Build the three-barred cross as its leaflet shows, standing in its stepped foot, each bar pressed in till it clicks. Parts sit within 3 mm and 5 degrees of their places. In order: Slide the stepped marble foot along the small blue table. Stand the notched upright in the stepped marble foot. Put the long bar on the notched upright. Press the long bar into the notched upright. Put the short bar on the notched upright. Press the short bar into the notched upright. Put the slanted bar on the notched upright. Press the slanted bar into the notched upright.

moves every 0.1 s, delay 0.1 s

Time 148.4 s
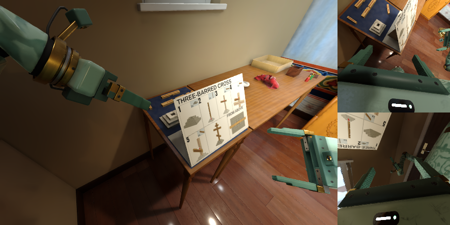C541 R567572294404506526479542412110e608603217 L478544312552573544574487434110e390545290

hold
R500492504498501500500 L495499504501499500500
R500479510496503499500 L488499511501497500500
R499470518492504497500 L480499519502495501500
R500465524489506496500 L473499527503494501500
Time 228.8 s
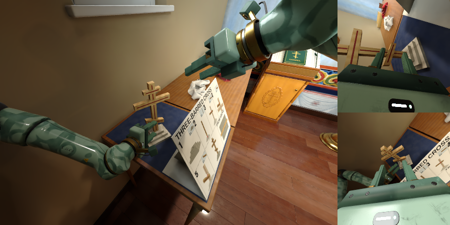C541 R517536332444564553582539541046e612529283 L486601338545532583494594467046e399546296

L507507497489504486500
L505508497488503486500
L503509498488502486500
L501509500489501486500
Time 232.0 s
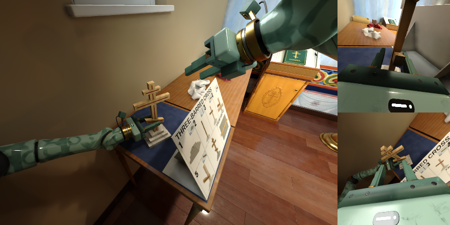C541 R517536332444564553582539541046e612529283 L487603354584504554554500416045e390571282

L500500500500500500483
hold
hold
hold
hold
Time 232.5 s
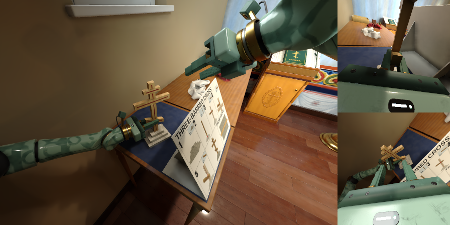C541 R517536332444564553582539541046e612529283 L487603354584504554554500416016e390570283

L499500501501500500530
hold
hold
hold
L496499496
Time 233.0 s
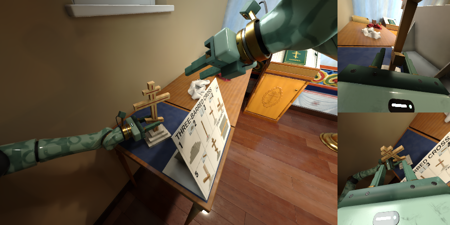C541 R517536332444564553582539541046e612529283 L487603354584503554554500416046e390570283

L488499491
L479500486
L470503480500501501500
L466509476500504503500
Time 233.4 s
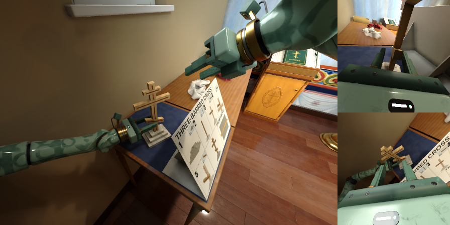C541 R517536332444564553582539541046e612529283 L482603351584503554554500416046e386569279

L468517473500509506500
L472521471499511508500
L475520471499511507500
L479515472499509505500
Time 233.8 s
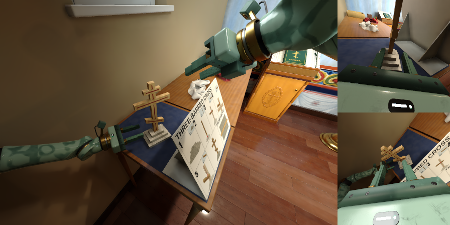C541 R517536332444564553582539541046e612529283 L468610340588510546545504411046e378561273

L483510474499506504500
L489505480500504503500
L495502490
hold
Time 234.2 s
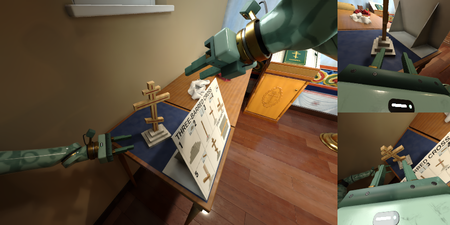C541 R517536332444564553582539541046e612529283 L460614329591516537537505407046e374557269

hold
hold
hold
hold
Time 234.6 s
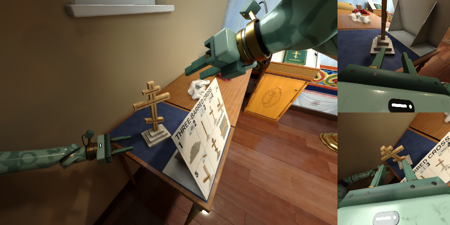C541 R517536332444564553582539541046e612529283 L460614329592516537536506407046e374557268

L500500500
hold
hold
hold
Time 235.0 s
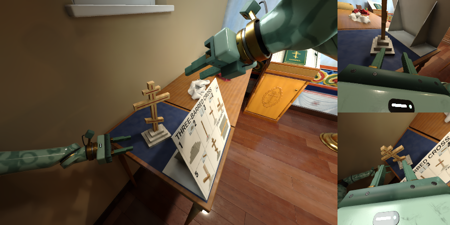C541 R517536332444564553582539541046e612529283 L460615329592516536536506407046e374557268

hold
hold
hold
hold
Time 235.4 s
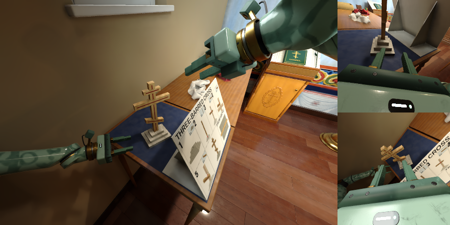C541 R517536332444564553582539541046e612529283 L460615329592516536536506407046e374557268

done
